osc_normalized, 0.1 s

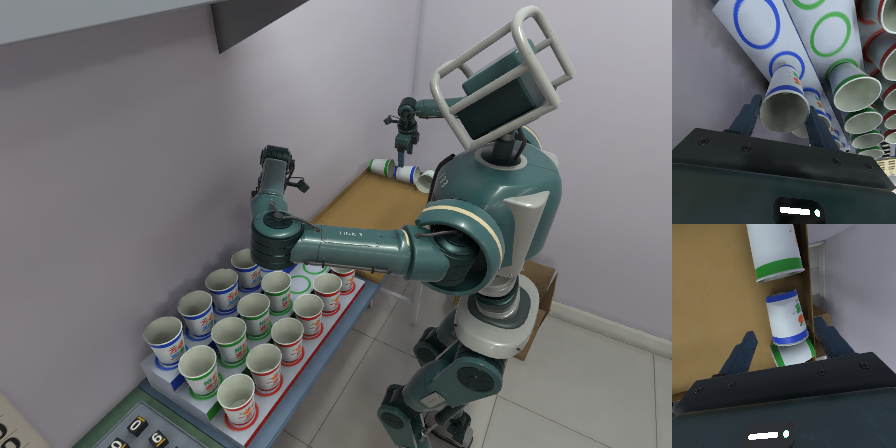R 426 -526 964, 1 -16 -99, 4 -99 16, 80. L 523 194 1053, 17 16 -97, -70 71 0, 60. Base. Camera -64 815 1703, 41 -69 -60, -86 -51 -1

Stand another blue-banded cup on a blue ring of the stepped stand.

[0.004, -0.006, -0.042, -0.007, 0.000, 0.005, -0.45, 0.000, -0.002, -0.020, 0.000, 0.000, 0.000, -0.05, 0.000, 0.000, 0.000]
